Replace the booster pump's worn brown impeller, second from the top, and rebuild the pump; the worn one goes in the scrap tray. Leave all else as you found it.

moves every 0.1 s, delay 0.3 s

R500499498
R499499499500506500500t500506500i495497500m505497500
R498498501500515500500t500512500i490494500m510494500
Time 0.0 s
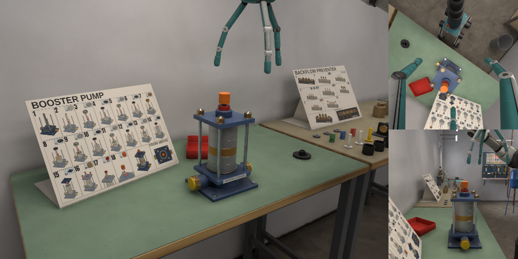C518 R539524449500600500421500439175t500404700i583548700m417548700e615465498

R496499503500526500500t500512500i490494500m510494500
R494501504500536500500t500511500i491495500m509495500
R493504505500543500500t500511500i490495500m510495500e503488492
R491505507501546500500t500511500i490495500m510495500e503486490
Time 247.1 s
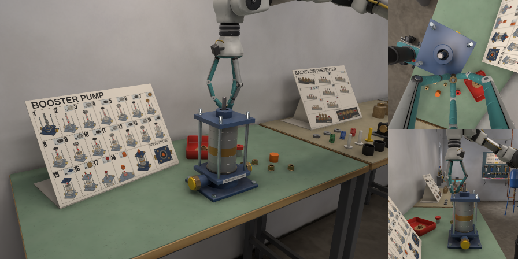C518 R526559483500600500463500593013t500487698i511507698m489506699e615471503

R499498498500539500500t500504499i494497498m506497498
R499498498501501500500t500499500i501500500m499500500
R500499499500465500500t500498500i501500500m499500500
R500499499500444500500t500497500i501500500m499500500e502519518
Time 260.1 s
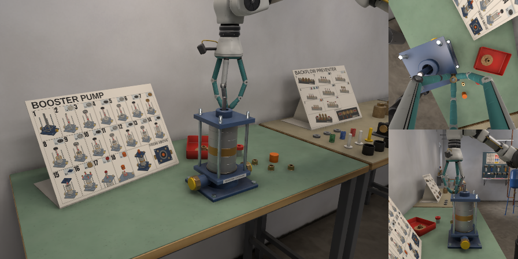C518 R526559483500600500539500592014t500487699i512507699m489507698e615466499

R500499498500434500500t500498500m499500499e501520516
R500499499500427500500t500497500i502500500m498501500
R500499499500425500500t500498500i501499499e500523516
R500500499500425500500i501499499m500501500
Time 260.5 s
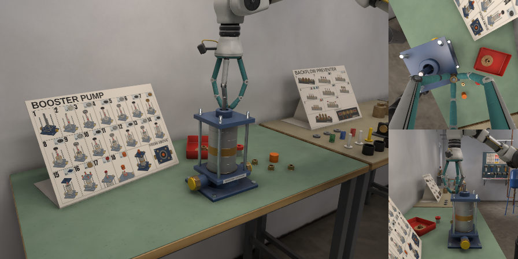C518 R526559482500600500519500598019t500485699i514510699m487508699e615466499

R500500499500425500500e500522513
R500499499500425500500t500499500m499501500
R500499499500425501500t500498501i501501501m498501501e498519510
R500499498500425500500
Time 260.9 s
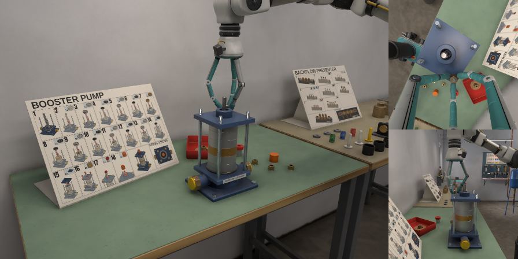C518 R526559482500600500437500578022t500483699i515509698m485509699e615474505

R500499498500425500500i501501501
R500499499500425500500e497520507
R500499499500425500500
R500499498500425500500e498517505
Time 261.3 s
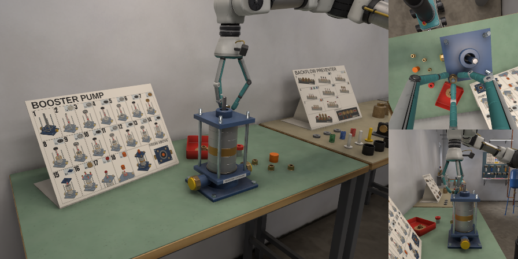C518 R527559483500600500400500502026t500481700i516510699m483510699e615480509

R500499498500425500500
R500499498500425500500t500499500e497514503
R499499499500425501500
R500500499500425501500e498514504
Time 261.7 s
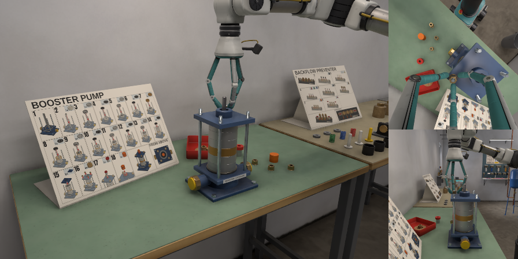C518 R527559483500600500434500424026t500481700i517510700m483510699e614487511

R500499498500433501500t500505500i496497500m504497500
R500500498501448500500
R500499498501466500500t500505500i496497500m504497500
Rt500502499i498499499m502499499
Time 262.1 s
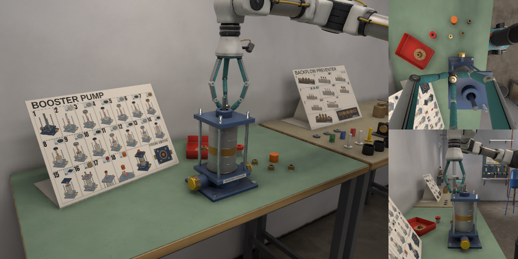C518 R526559483500600499515499401027t500480700i517510700m483510699e614492512

R500499498500493500500t500506498i492496497m508496497
Rt500510496i488493495m513493495
Rt500512495i486492494m514492494
hold
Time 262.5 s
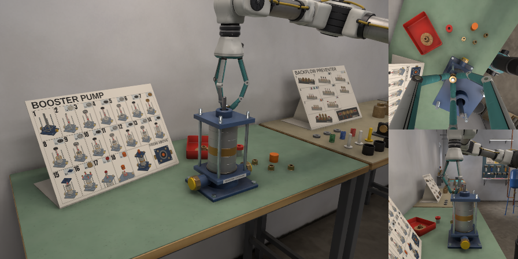C518 R527559483500600500552500414017t500484700i513507699m487507699e613494513

R500499498500503500500i486491494m514492494
R500498498500516500500t500512496e500495499
R500498498500532500500m515492494
R500498498500549500500i485492494m514491494
R500499498500560500500e500489497
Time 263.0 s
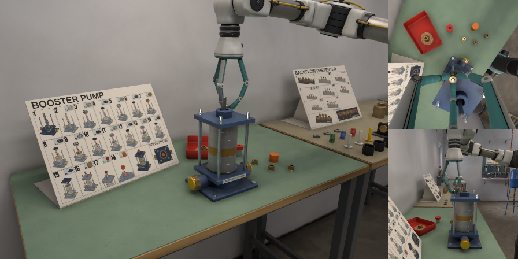C518 R526559483500600500552500415014t500486698i511507698m489506698e613495513

R500499498500566500500
R500498498501568500500
R500498498500569500500e501486496
R500499498500570499500t500513496i484491493m515490493
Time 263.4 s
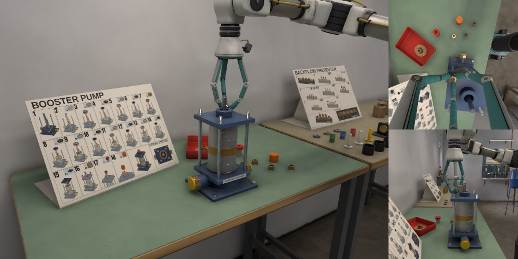C518 R526559483500600499507499400014t500486698i511506698m489507698e614492512

R501499498500570500500m516490493
R501499498500570500500t500514496i483490493m517489493e501486495
R501498498500570500500t500515495i482489492m519488492
R501498498500570500500e502483493
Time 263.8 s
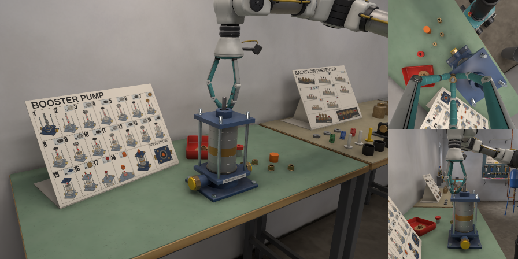C518 R526559483500600500434500425014t500486698i511506698m489507698e614487511

R500499498500570500500i481488492m520487491
R500499498500569500500e500483491
R501499498500569500500
R501498498500567500500e499483490
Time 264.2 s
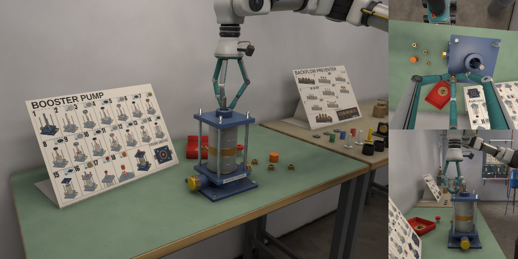C518 R526559483500600500400500497014t500487698i511507698m488507699e615482509

R501499498500553500500
R500499498500537500500
R500499498500525500500
R500499498500519500500
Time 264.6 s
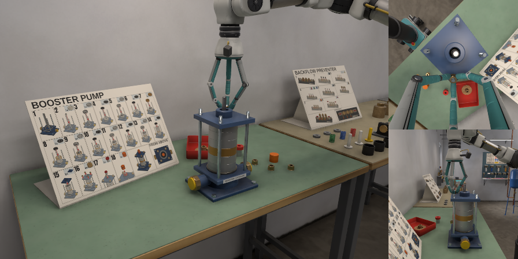C518 R526559483500600500428500570014t500487698i511507699m489507699e615476506

R500499498500512500500
hold
hold
Ri480488491m519486491
